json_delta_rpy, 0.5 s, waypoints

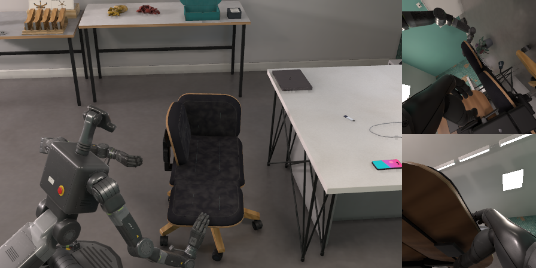R 588 -365 514, 94 31 14, -11 -11 99, 96, tips 15 -10 123, 21 108 123, 4 107 125, -12 106 121, -27 103 103. L 588 198 606, 93 -34 -17, 34 94 0, 31, tips 15 -24 124, 21 -69 125, 4 -71 125, -12 -71 121, -27 -73 109. Base. Camera -639 -1735 2197, 56 64 -53, 75 -66 1

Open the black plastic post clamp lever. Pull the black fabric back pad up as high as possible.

{"right": {"position": {"x": -120.2, "y": -1.0, "z": 24.0}, "rotation": {"roll": 17.0, "pitch": 1.2, "yaw": 8.9}, "thumb": {"thumb_x": -0.5, "thumb_y": -25.3, "thumb_z": -17.0}, "index": {"index_x": -0.2, "index_y": 22.0, "index_z": -16.0}, "middle": {"middle_x": 0.0, "middle_y": 22.9, "middle_z": -16.1}, "ring": {"ring_x": 0.0, "ring_y": 24.1, "ring_z": -15.8}, "little": {"little_x": -3.0, "little_y": 22.3, "little_z": -19.1}}, "left": {"position": {"x": 19.5, "y": -4.7, "z": -6.3}, "rotation": {"roll": 0.0, "pitch": -0.1, "yaw": 0.4}, "grip": 0.34, "thumb": {"thumb_x": 0.0, "thumb_y": 0.8, "thumb_z": -0.1}, "index": {"index_x": 0.0, "index_y": -1.9, "index_z": 0.0}, "middle": {"middle_x": 0.0, "middle_y": 0.4, "middle_z": 0.0}, "ring": {"ring_x": 0.0, "ring_y": 0.1, "ring_z": 0.0}, "little": {"little_x": -0.1, "little_y": 0.2, "little_z": 0.0}}, "base": {"forward": -0.2, "left": -0.5, "turn_left": 0.0}}
